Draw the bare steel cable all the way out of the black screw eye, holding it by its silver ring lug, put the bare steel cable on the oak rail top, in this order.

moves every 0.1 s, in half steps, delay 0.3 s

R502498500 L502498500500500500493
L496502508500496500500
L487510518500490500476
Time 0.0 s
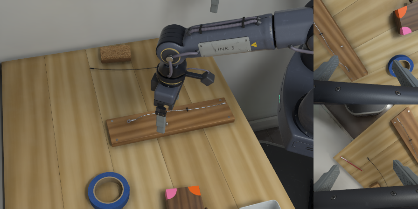C549 R554670507500600500468500405110e627604535 L515694413500600500468500405110e588608399

L475522533500482500500
R504500502 L460532546500474500475
L448540558500468500500
L441544566500464502475
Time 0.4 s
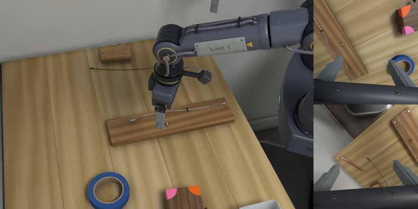C549 R554670507500600500468500405110e627604535 L512697417500600500475500403086e584610401

L439554568500460502500
L443562564500462502485
R502498500 L448572558500464500500
L458576546500470502495
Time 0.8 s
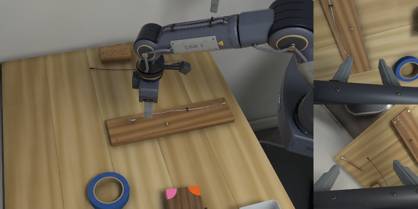C549 R554670508500600500468500405110e628604535 L500706430500600500500500400047e570618410

L471568535500476502500
L481550523500484502500
L489530514500490502500
hold
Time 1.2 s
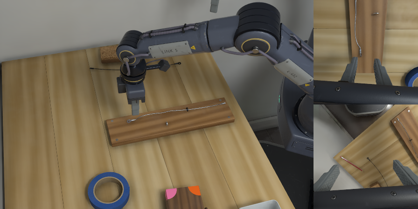C549 R554670508500600500468500405110e627604535 L490722440500600500522500403033e559630419

hold
hold
hold
hold
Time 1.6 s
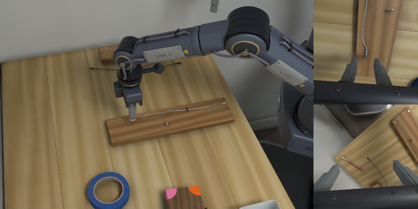C549 R554670508500600500468500405110e628604535 L489726442500600500527500404033e557632421

hold
L504496500
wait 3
L502512498500498500497
L502526498500496500494
L502536498500496500500
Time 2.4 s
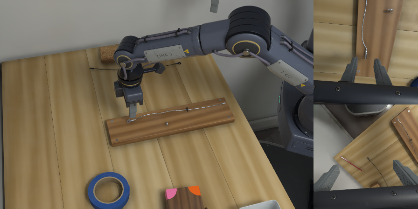C549 R554670508500600500468500405110e627604535 L489726442500600500527500404033e557632421

L502538500500496500492
L502536500
L502530500
L502516500
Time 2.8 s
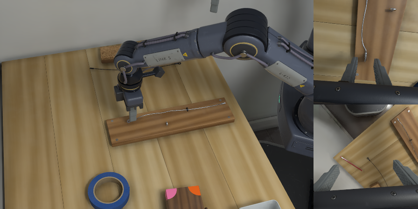C549 R554670508500600500468500405110e627604535 L489731441500600500529500404025e555635422

hold
hold
L502498500500500500475
hold
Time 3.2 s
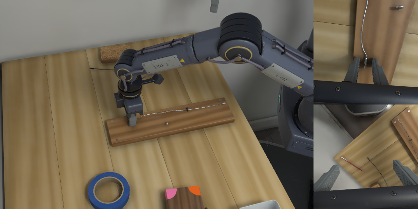C549 R554670508500600500468500405110e628604535 L489737441500600500530500404025e553637422

hold
hold
hold
hold
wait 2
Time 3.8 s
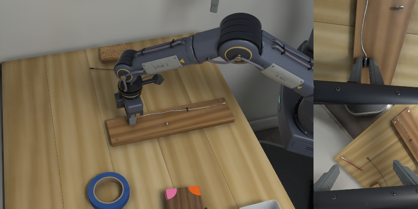C549 R554670508500600500468500405110e628604535 L489737441500600500530500404004e553637422

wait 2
L494484498500500504500
L484468495498500508500
L472446493497502514500
L464430491495502518500
L455414486493502522500
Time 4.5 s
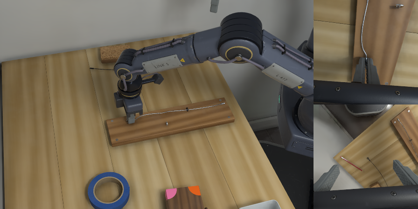C549 R554670508500600500468500405110e627604535 L487734441498600499530500404003e554636422

L451408484493502522500
L451410486493504522500
L455418486493502520500
L458430488495502518500
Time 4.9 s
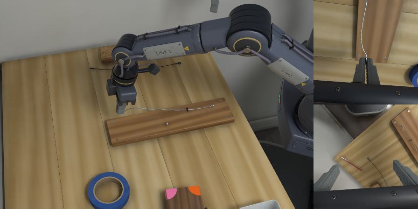C549 R554670508500600500468500405110e627604535 L478718438483599496528500404003e558630422

L464440489497500514500
L469444487498500510500
L473442487498500508500
L480452487498500506500
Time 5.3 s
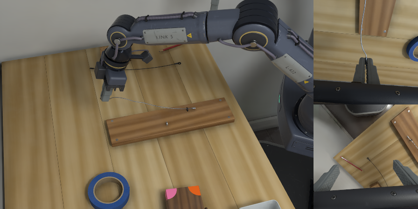C549 R554670508500600500468500405110e627604535 L469703435471596492527500404003e560628422

L488462490498500504500
L496478494
L500490498
hold
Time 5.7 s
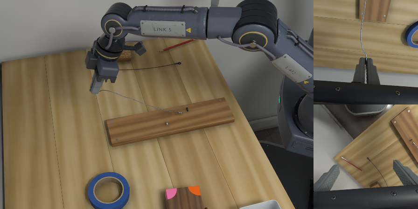C549 R554670508500600500468500405110e627604535 L464693433467594491527500404003e560628422

hold
hold
hold
L512484502
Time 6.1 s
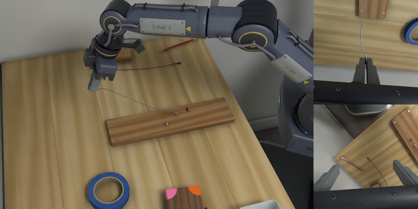C549 R554670508500600500468500405110e628604535 L464692432467594491527500404003e560628422

L522468503
L538446502500502500500
L550430502
L560414504500504500500
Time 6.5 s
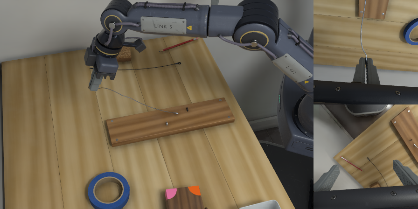C549 R554670508500600500468500405110e627604535 L466689433467594491527500404003e562626422

L566412505
L576414509500502500500
L584426513
L591438520
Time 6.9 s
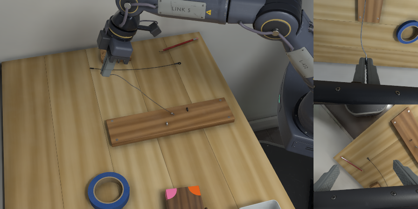C549 R554670508500600500468500405110e627604535 L477673433466594492524500403003e573615419

L599448524
L603464524
L609476526
L609490526
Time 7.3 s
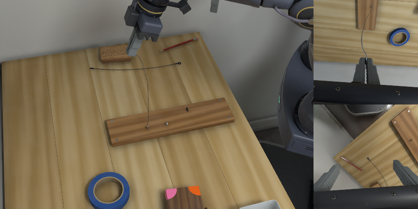C549 R554670508500600500468500405110e627604535 L495660437466594492524500403003e589605414

L603506526
L587530522
L561554514500500498500
L516568503500500496500
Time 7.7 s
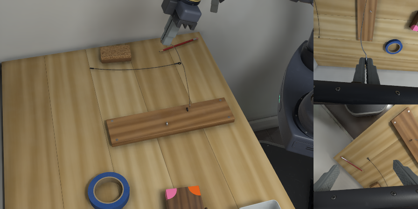C549 R554670508500600500468500405110e627604535 L517657442466594492524500403003e604600406

L478576495502502494500
L444572488502500492500
L427568481502500492500
L417564479502500492500
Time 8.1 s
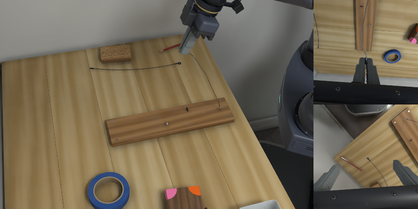C549 R554670508500600500468500405110e627604535 L522671443468595492524500403003e604600405

L419564479502500492500
L425572481502500492500
L433580483502500490500e415550519
L437586483504500488500
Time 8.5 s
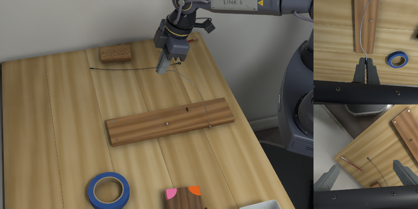C549 R554670508500600500468500405110e627604535 L505685439475597494524500403003e589605413

L441588486504500488500
L450594488504502488500
L460598492505502486500
L468596493505500484500
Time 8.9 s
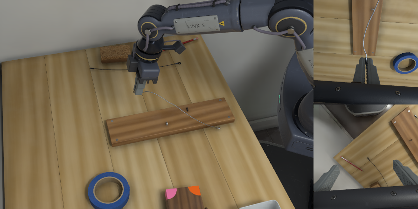C549 R554670508500600500468500405110e627604535 L491703436484599496524500403003e571617417

L474594493505500484500
L482580495502500490500
L490564498502500494500
L496550500502500496500
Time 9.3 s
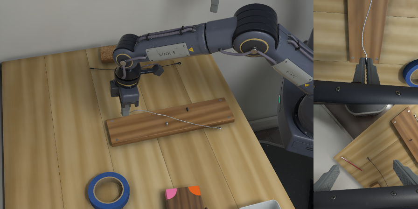C549 R554670508500600500468500405110e628604535 L484724434496600499523500403003e556633419

L500536500500500496500
L502520500
hold
L502498500
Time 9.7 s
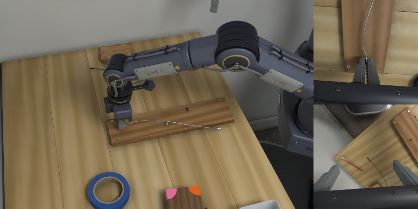C549 R554670507500600500468500405110e628604535 L482736434500600500523500403003e551642419

hold
hold
hold
L502498500500500500519
hold
